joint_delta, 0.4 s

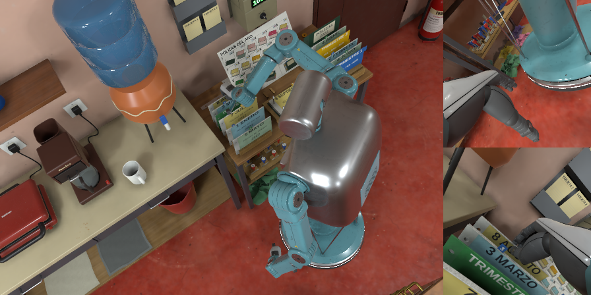R joints 109 27 -113 107 39 -90 115, 592 -157 920, 27 -14 -95, 86 -42 30, 0, tips 17 48 121, 21 62 127, 4 62 126. L joints -16 14 9 50 83 -39 -129, 104 322 407, -8 12 -99, -57 81 14, 96, tips 15 12 123, 21 -106 124, 4 -106 125. Torso joints 244. Base. Camera -131 630 2327, 37 -33 -87, -85 -51 -17

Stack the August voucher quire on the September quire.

R506501506508505491500500t503519489i500496499m500495498 Lt500500500 B500500500
